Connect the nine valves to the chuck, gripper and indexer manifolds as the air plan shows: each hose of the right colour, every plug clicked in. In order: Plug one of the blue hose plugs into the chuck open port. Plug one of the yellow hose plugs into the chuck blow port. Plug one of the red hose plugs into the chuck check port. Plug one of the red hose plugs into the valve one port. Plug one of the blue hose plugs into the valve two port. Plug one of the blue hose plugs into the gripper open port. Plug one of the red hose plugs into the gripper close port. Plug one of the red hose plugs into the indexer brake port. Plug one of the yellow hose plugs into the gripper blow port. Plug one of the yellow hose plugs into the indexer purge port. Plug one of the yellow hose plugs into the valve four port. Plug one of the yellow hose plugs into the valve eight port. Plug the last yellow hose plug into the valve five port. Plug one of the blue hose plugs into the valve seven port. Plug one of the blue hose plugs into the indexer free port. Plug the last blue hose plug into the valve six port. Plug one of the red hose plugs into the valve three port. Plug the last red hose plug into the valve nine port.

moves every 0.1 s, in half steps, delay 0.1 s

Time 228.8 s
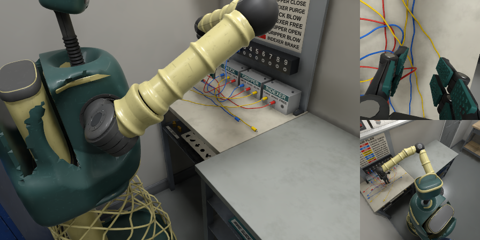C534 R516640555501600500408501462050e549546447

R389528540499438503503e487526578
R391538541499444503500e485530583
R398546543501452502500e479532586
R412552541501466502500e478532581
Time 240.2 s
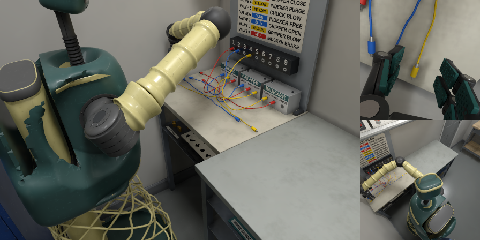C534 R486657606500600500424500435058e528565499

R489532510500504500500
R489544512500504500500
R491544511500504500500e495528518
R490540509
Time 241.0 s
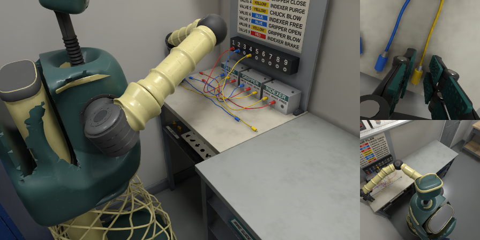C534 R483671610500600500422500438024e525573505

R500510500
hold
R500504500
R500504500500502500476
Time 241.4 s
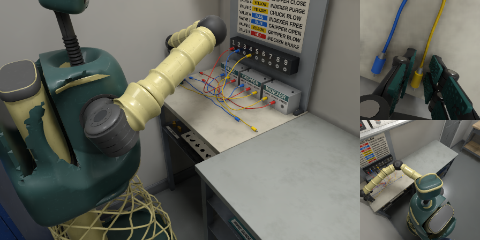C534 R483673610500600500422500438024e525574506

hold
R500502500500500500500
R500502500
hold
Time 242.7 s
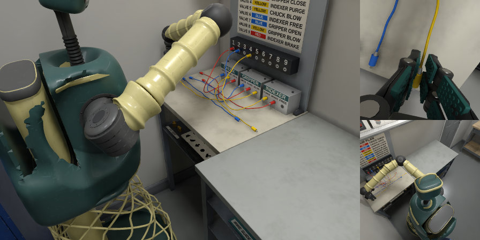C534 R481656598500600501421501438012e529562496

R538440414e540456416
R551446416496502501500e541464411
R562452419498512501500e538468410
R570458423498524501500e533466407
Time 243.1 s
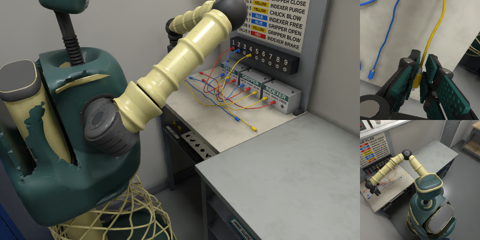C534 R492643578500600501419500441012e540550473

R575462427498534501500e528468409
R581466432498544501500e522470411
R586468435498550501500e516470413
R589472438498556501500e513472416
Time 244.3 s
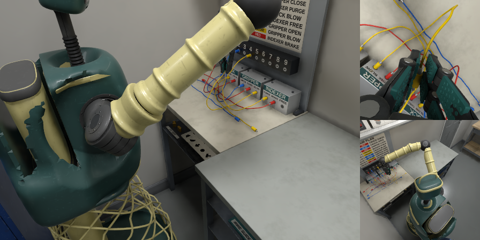C534 R551627541499600500418499557012e547536425

R603488463499554498500e501498470
R602492465499548498500e503504478
R602494469499542498500
R595496474500534500500
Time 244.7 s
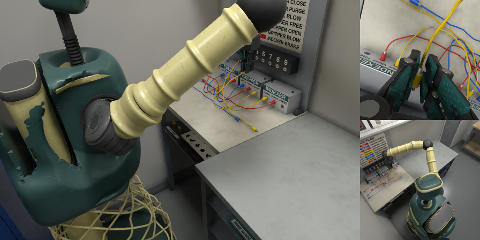C534 R570626534499600500441500581012e547536420

R578498481500520500500
R560502489e510516499
R541500495e509514501
R525500500e506508504
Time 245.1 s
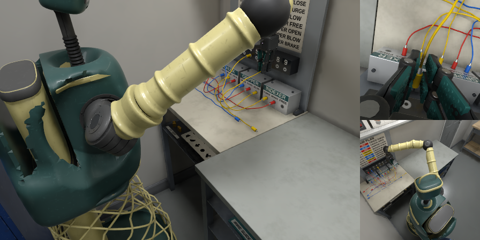C534 R586626530499600500452499587012e549539419

R511500501e503504503
hold
hold
hold
hold
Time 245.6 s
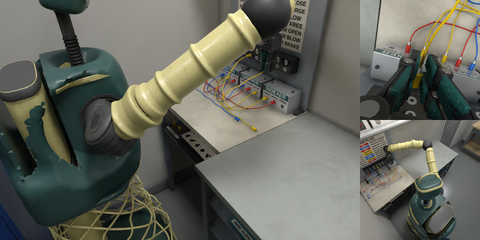C534 R588626530500600500451500587012e550540419

hold
R499500503
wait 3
R507500508499500498500
R515502514
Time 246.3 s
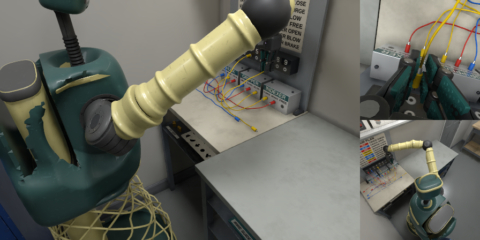C534 R588626530500600500451500587012e550540420

R518502515
R516500512
R513498508
R513498506
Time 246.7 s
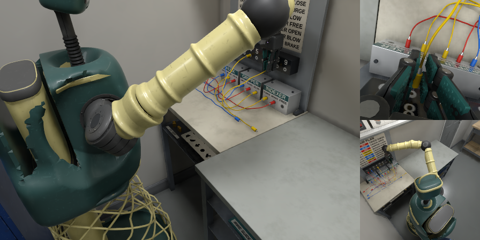C534 R592626533500600500451500587012e551542424

R513500506
R513500508
R516498510
R516498510
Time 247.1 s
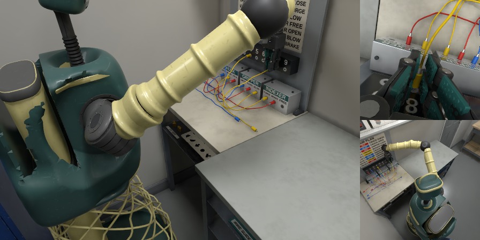C534 R594626534499600499451500587012e551543426

Re504506501
R510498505
R508498504
hold
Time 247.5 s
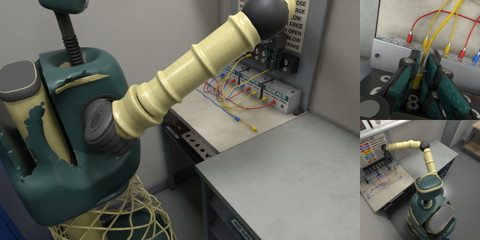C534 R595626535499600499451501587012e552544426

hold
R503498501
R497498499
R496498499501500497500
hold
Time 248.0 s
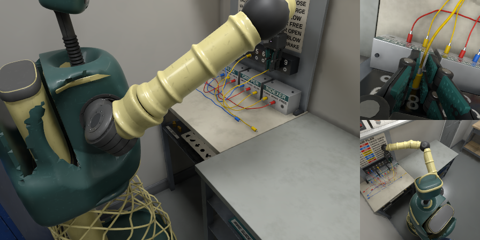C534 R595626535500600500451500587012e552543426

hold
R498498501500500500512
hold
hold
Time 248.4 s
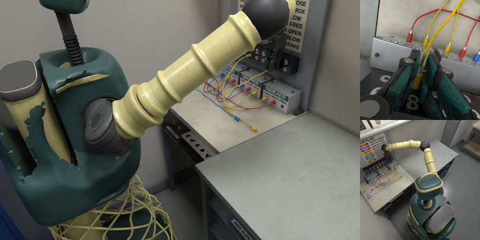C534 R595626535501600500451500587015e551543425

hold
R500500500
hold
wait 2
R498486501
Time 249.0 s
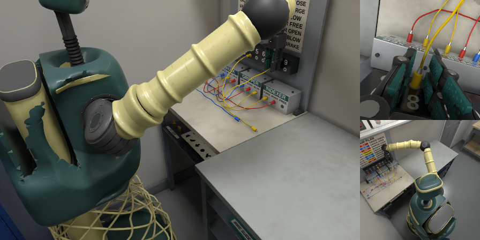C534 R595626535501600500451500587024e551543425

R497472499
R493460492500508500500
R485456480500518500500e484474478
R468468453500532500500e478466452
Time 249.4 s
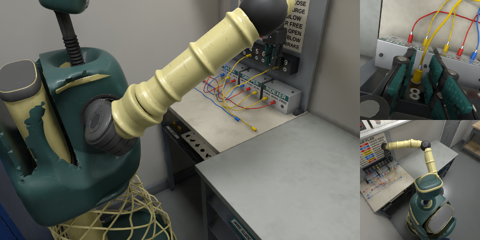C534 R594620533501600500455500589024e550540424

R454490429500550500504e472458431
R445510415500564500500e467456424
R443528415500574500511e465458429
R447544420501578502500e465462442
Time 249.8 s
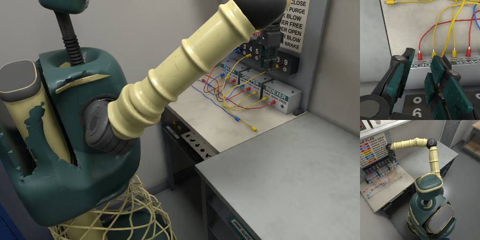C534 R584619518501600500493500600031e544532411

R453552425501580502509e464464455
R455558431501580502500e466468467
R456566434498578501510e468470479
R459578438498576501500e471474495
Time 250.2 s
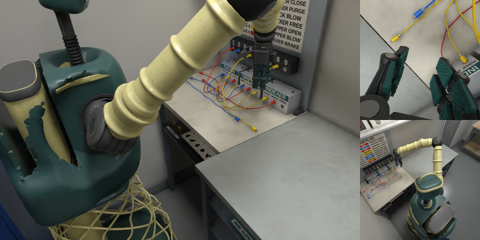C534 R574631502501600500550499586050e536524400

R463586445500572500500e477476507
R471586455500558500500e489486518
R479580467500540500500
R488564483501520502500
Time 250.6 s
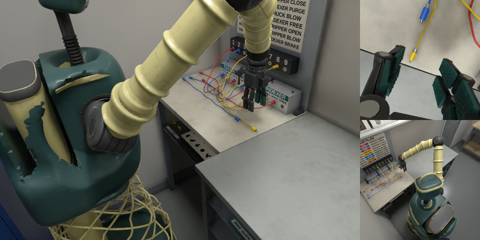C534 R566652490501600500586500551057e532519403

R496542493
R497522499
hold
hold
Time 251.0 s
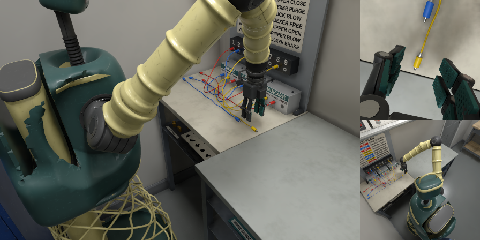C534 R565658489500600500587500549057e533520405

R500498500
hold
hold
hold
R500498500
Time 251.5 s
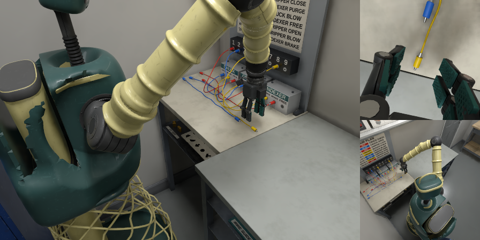C534 R566657489500600500587500549057e533520405

hold
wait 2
R499514503499502498467e505506509
R497528505
R497544505500504500500
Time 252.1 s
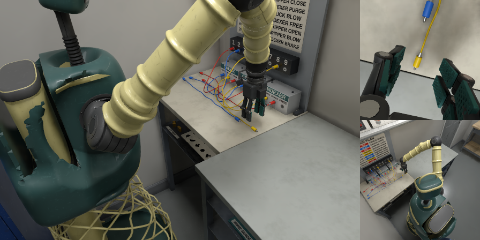C534 R565659489501600500588500548045e534521407

R497550503500506500500
R499548503500506500500e516514531
R501538502e516514522
R500528500e511512515
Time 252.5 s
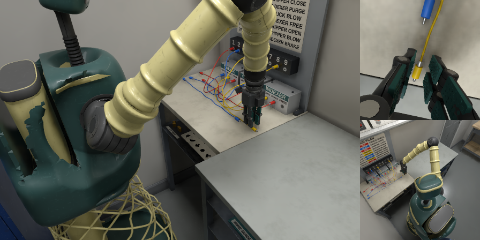C534 R565668490500600500589500545024e536523412

R500520500e507508510
R498512501e504504507
R498506501e502502506
R498504501500500500490e501500504
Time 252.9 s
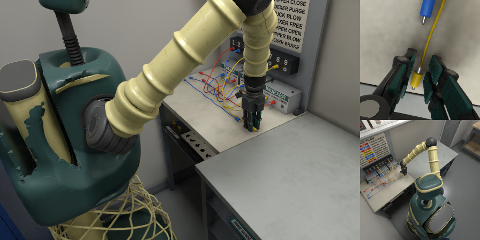C534 R565673490500600500589500545024e538525415

R500504500500500500477e501500502
Re499500504
hold
hold
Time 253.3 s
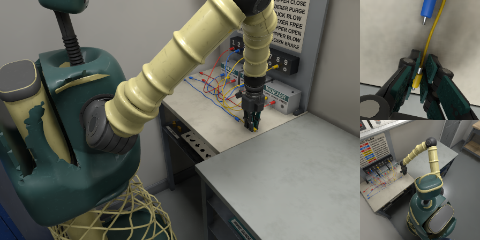C534 R565673490500600500589500545012e538525415

hold
R500490500
R498476501e491490484
R492454502e483482474
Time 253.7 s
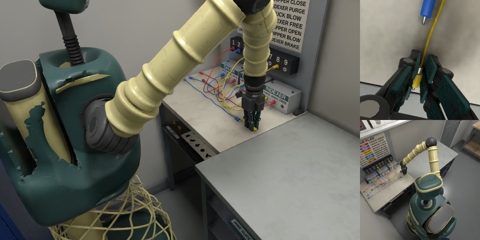C534 R565672490500600500589500545012e538524415

R484440503e474474471
R464430505e462464472
R442428510e453456477
R426430519e449454491
